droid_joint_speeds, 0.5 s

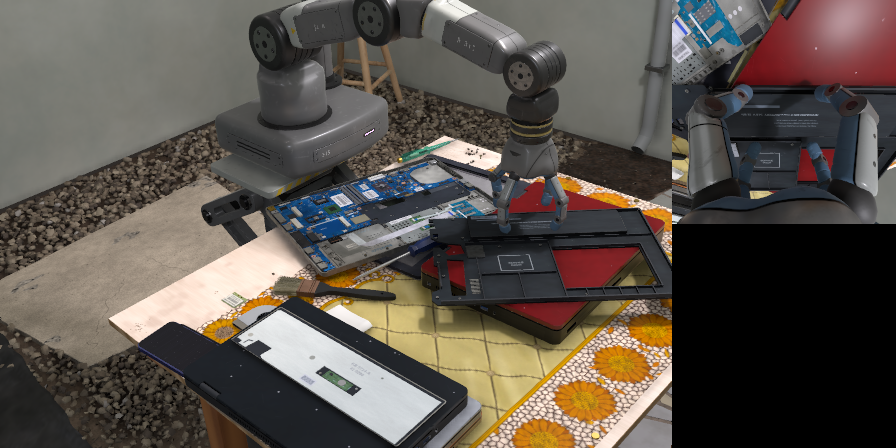R joints 0 65 40 0 75 1, 555 -3 784, 0 0 -100, 100 -2 0, 88, tips 0 -51 123, 50 0 123, 0 50 123, -51 0 123. Torso joints 92. Camera 1120 -898 1410, -64 57 -52, 70 71 -7

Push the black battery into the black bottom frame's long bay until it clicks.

[0.00, 0.01, 0.01, 0.00, -0.01, 0.00, 0.30, 0.000, 0.000, 0.000, 0.000, 0.000, 0.000, 0.000, 0.000, 0.000, 0.000, 0.000, 0.000, 0.000]
